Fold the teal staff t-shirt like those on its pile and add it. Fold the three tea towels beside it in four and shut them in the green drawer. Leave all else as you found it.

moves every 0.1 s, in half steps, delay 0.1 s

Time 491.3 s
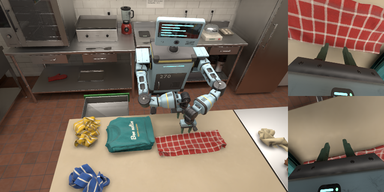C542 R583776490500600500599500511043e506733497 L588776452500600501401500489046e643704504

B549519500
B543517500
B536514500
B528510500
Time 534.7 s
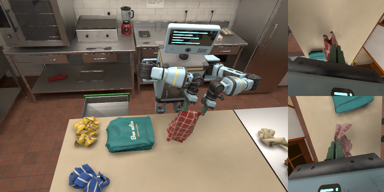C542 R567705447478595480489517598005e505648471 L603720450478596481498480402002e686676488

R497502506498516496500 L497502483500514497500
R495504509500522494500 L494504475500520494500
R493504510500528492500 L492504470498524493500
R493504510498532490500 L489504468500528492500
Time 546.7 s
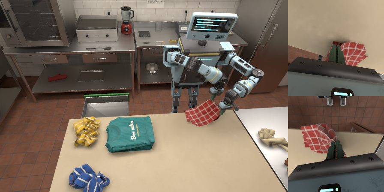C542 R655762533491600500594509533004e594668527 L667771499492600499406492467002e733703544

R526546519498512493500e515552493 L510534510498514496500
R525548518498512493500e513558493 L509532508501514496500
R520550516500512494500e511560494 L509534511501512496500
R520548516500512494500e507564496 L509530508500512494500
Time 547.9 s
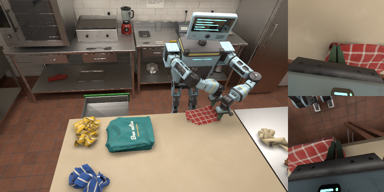C542 R666790542500600500599500511004e598703526 L671790504500600501401500489002e731710545

hold
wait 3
L501500501
hold
hold
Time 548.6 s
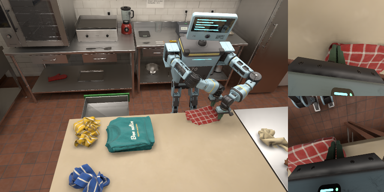C542 R666789542500600500599500511004e598703526 L672789504500600501401500489002e732710545

hold
B499502498
B498508493
B495515486
B493522479
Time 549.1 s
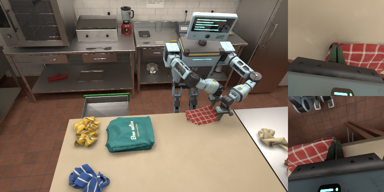C542 R666789542500600500600500510004e599703527 L672789504500600501400501491002e733710544

B491527473
B491531469
B490532468
B490531470
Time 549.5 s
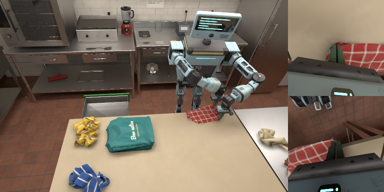C542 R672789544500600500600500501004e603703534 L674789506500600500400500499002e738710541

B491528472
B493523476
B495517482
B497510490
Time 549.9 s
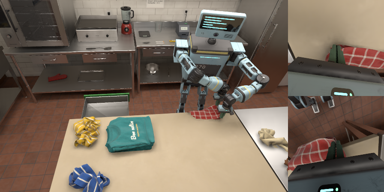C542 R678789545500600500600500493004e608703541 L677789507500600500400500507002e743710536

hold
hold
B500500500
hold
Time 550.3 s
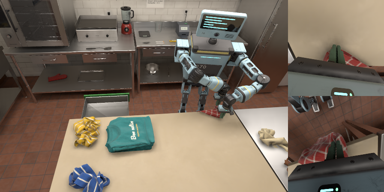C542 R678789545500600500600500492004e610703542 L677789507500600500400500508002e744710535

hold
hold
hold
hold
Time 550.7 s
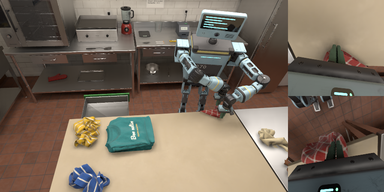C542 R679789545500600500600500492004e610703542 L677789507500600500400500508002e744710535

hold
hold
hold
hold
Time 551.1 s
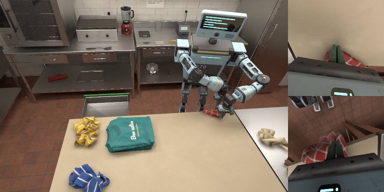C542 R679789545500600500600500492004e610703542 L677789507500600500400500508002e744710535

hold
hold
hold
R497484497 L496484499
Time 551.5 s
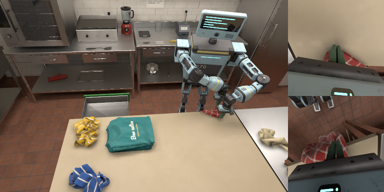C542 R679789545500600500600500492004e610703542 L677789507500600500400500508002e744710535

R493464496 L493466496
R490444493 L489448495
R488434492 L484436493
R487428490e480452495 L483430492
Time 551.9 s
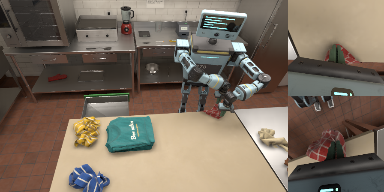C542 R677780544500600500600500492004e607699541 L675781506500600500400500508002e744707535

R486426492e479450496 L483430492
R486426492e477454498 L484430493
R486426492 L484430493
R486426492500502500500 L483430492
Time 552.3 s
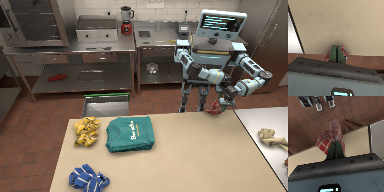C542 R674764542500600500600500492004e602688540 L671765504500600500400500508002e742700533

R484426490 L483432492
R484426490 L483432492
R484426490 L481430493
R484426493e483456506 L483432495
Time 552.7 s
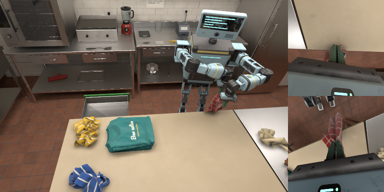C542 R671747540501600500600499491004e596679541 L668750502500600500400500508002e739692532

R483426492 L484432493
R483426492 L484432493e480460498
R483426492 L481430493
R483426492500500503500 L481432493
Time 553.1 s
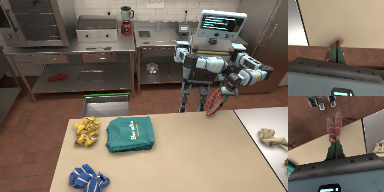C542 R667730539501600500600499491004e592670542 L664734501500600500400500509002e735684531

R481428491 L481436493
R481426491 L483434492
R483430492 L484436493
R484442493e489472512 L486446495
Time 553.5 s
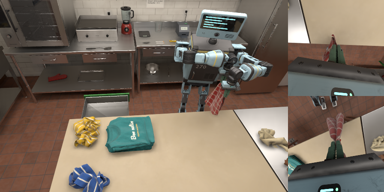C542 R663714537500600500600500492004e588663545 L660719499500600501400500509002e729677531

R489460495e493476510 L489464497
R494480497 L494482497
hold
hold
